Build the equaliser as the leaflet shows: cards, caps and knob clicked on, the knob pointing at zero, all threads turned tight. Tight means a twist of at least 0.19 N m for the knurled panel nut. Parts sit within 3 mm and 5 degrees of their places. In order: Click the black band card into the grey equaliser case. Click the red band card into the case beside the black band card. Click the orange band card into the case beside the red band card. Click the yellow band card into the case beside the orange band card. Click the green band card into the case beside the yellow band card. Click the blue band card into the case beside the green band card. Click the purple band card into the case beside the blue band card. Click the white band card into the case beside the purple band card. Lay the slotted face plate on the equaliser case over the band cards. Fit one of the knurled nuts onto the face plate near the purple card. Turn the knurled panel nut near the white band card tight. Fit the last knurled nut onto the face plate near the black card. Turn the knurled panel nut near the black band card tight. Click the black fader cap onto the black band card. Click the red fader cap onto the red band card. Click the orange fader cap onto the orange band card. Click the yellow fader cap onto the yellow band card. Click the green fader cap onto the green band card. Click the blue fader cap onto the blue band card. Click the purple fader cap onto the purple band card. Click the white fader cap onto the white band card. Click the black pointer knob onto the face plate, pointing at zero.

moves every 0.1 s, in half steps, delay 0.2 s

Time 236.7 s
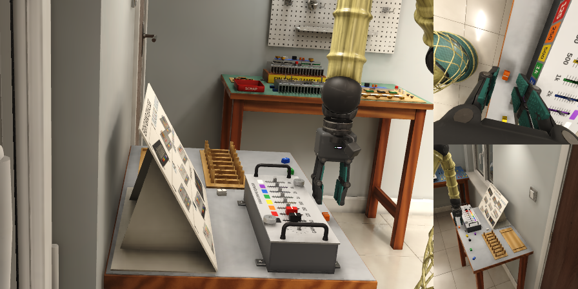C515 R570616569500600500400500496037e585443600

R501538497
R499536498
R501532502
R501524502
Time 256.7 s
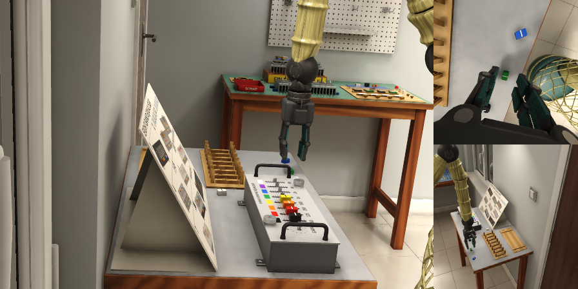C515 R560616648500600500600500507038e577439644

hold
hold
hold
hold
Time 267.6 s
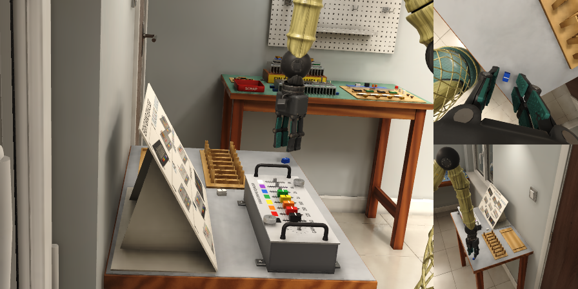C515 R559616672500600499432501574037e580440671

hold
hold
R502522499500504500491
R504546498500508500500
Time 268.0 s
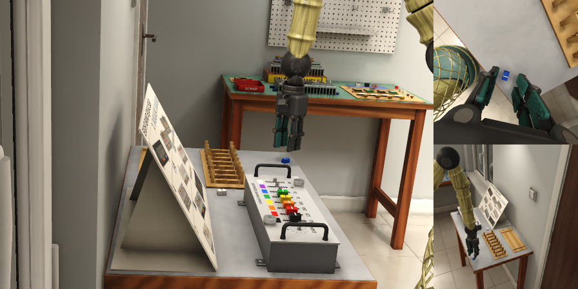C515 R559616672500600500432500573037e580440670

R500552500
R500542500
R502522499500500500500
hold
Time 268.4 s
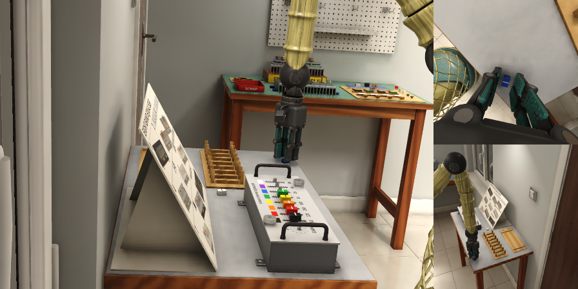C515 R559625672500600500434500576028e572447670

hold
hold
hold
R500500500500500500472
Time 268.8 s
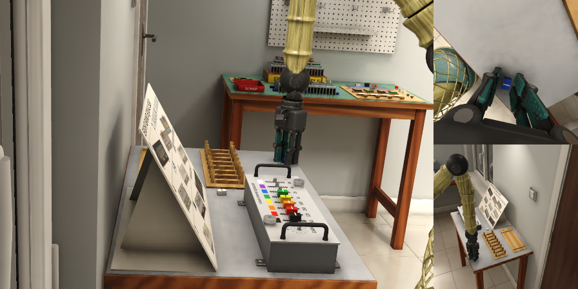C515 R560626672500600500434500575028e569449670

hold
hold
hold
hold
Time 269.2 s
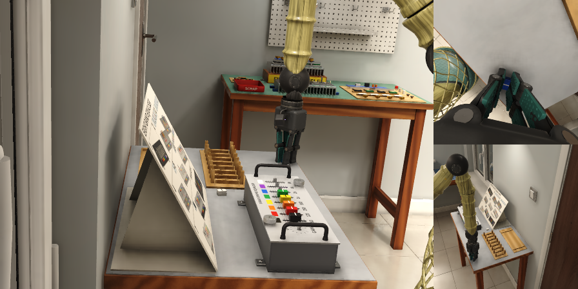C515 R560627672500600500434500576013e569449670

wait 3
R497490475500504500500
R492480446497510499500
R488466417496516500500
R486458394496518500500
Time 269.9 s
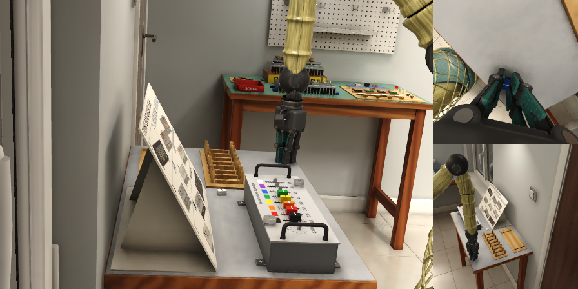C515 R559626670500600500435500576013e569449668

R483454384493520499500
R481454381493522499500
R480452381491522500500
R481452379491520500500
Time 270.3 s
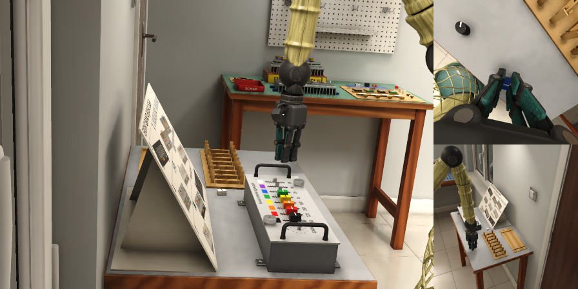C515 R556618649500600497446503584013e574442654

R481452379492520502500
R481454379492522502500
R481454379492522502500
R479452380492520502500
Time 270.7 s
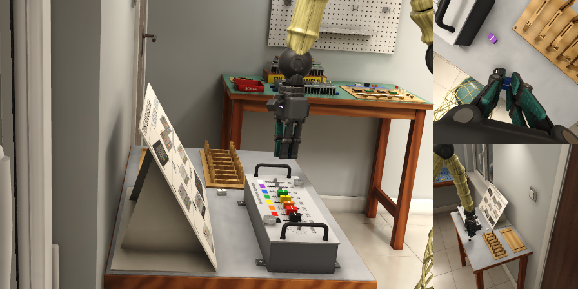C515 R552608622499600492460507591013e583435637

R480452381492520502500
R479454380492522502500
R480462381492522502500
R479474384494520501500
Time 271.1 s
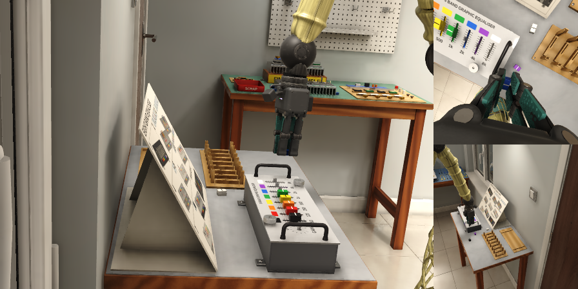C515 R548598595496599488475510596013e593430621

R483510408494516501500
R488542433495512503500
R492556464
R494552487
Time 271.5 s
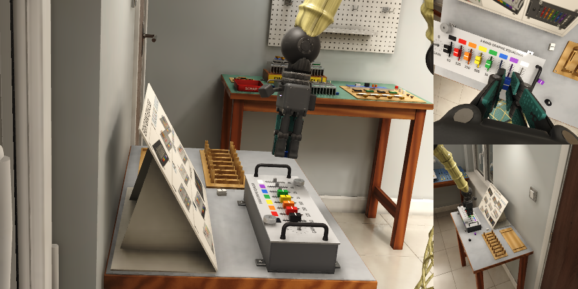C515 R544594571494599486489514598013e599431605

R499530498498502501500
hold
hold
hold
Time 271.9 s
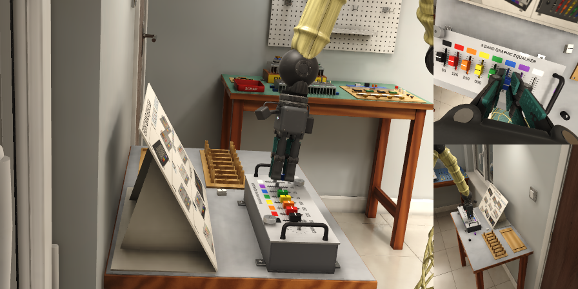C515 R543604566493598484492515599013e591438601

hold
R501508502
R503516501
R502518499
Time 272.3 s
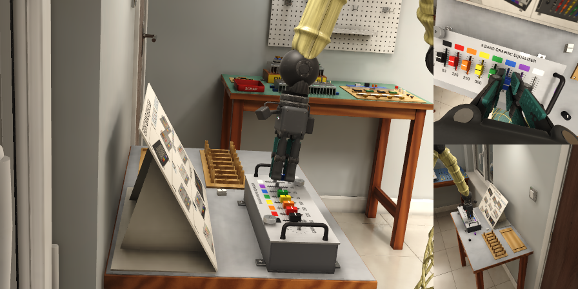C515 R543604566492598484492515599013e591438602

R500516500
R500512500
R502506499
R502502495500498500500
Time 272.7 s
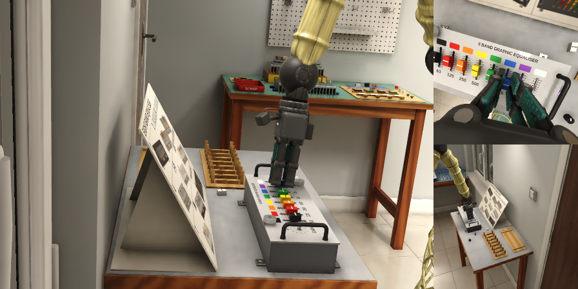C515 R543608566493598484492515599013e587441601

R503502492
R502504490
R500504491
R495504494504500498500
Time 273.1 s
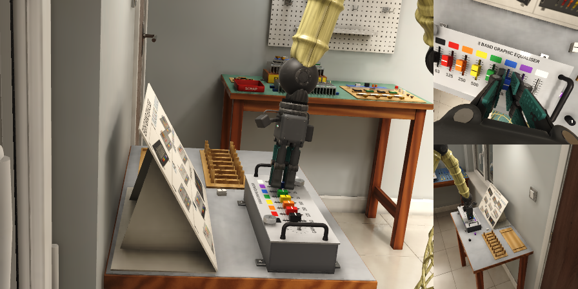C515 R543608566493598484492515598013e587441601

R489506496509500496500
R495508498520500491500
R502506499525500488500
R503506496519500493500
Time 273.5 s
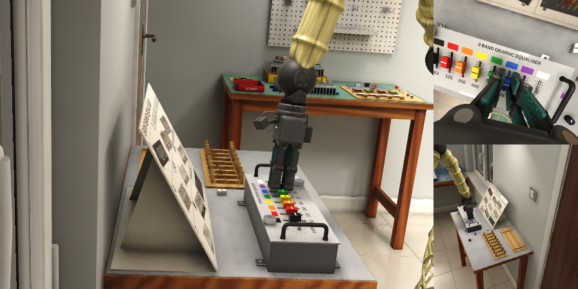C515 R542609565495599487492512599013e589442595

R502502499
hold
hold
hold
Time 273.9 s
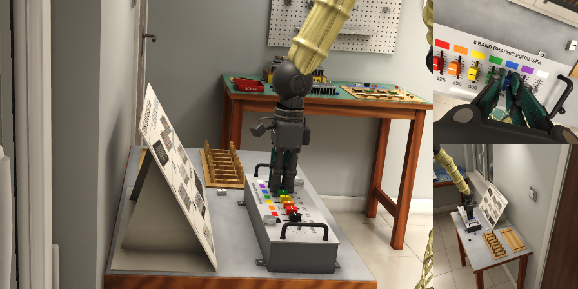C515 R543610564500600500492500600013e597446579

R500510500
R501518502
R501526502
R500532500
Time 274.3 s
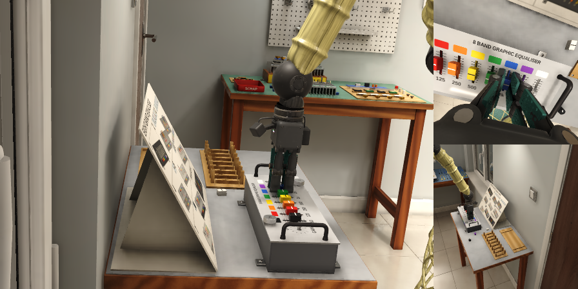C515 R543610565500600500492500600013e597446580

hold
R501532502
hold
hold
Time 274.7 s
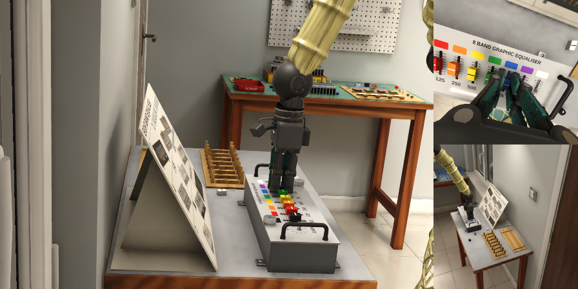C515 R543610565499600500492500600013e596447580

R501520502
R501510502
R501502502
R501496502
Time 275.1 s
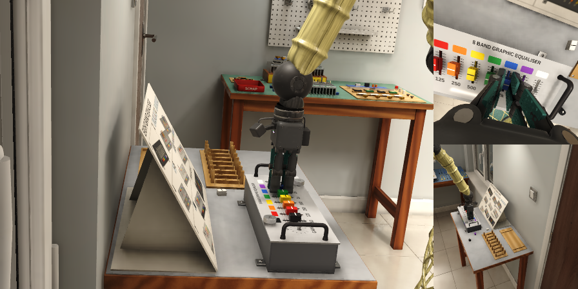C515 R542610565500600500492500600013e596447580

R503494501
hold
hold
R503494501502500499510
R503494501502500499507
